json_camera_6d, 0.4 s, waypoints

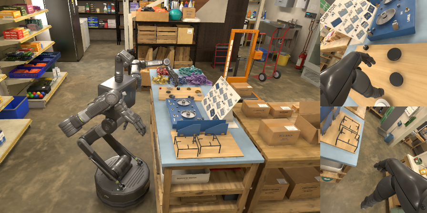R -144 130 1227, -3 87 49, 97 15 -21, 96, tips 15 -12 123, 21 106 124, 4 106 125, -13 107 122, -28 104 102. L 122 -216 2165, -3 87 48, -71 -36 61, 73, tips 15 -2 124, 24 -90 125, 6 -91 125, -10 -40 66, -21 -39 60. Base. Camera 962, 3 -87 -49
{"right": {"position": [-0.144, 0.130, 1.227], "rotation": [0.260, -0.467, 0.845, 0.965, 0.152, -0.213], "gripper": 0.096, "thumb": [0.015, -0.012, 0.123], "index": [0.021, 0.106, 0.124], "middle": [0.004, 0.106, 0.125], "ring": [-0.013, 0.107, 0.122], "little": [-0.028, 0.104, 0.102]}, "left": {"position": [0.122, -0.216, 2.165], "rotation": [-0.706, 0.325, -0.629, -0.708, -0.361, 0.608], "gripper": 0.073, "thumb": [0.015, -0.002, 0.124], "index": [0.024, -0.090, 0.125], "middle": [0.006, -0.091, 0.125], "ring": [-0.010, -0.040, 0.066], "little": [-0.021, -0.039, 0.060]}, "base": [0.000, 0.000, 0.000]}

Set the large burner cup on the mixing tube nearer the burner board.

{"right": {"position": [-0.143, 0.130, 1.227], "rotation": [0.260, -0.467, 0.845, 0.965, 0.153, -0.212], "gripper": 0.096, "thumb": [0.015, -0.012, 0.123], "index": [0.021, 0.106, 0.124], "middle": [0.004, 0.106, 0.125], "ring": [-0.013, 0.107, 0.122], "little": [-0.028, 0.104, 0.102]}, "left": {"position": [0.099, -0.239, 2.255], "rotation": [-0.637, 0.361, -0.681, -0.770, -0.337, 0.541], "gripper": 0.073, "thumb": [0.015, -0.002, 0.124], "index": [0.024, -0.091, 0.125], "middle": [0.006, -0.091, 0.125], "ring": [-0.010, -0.040, 0.066], "little": [-0.021, -0.039, 0.060]}, "base": [0.000, 0.000, 0.000]}
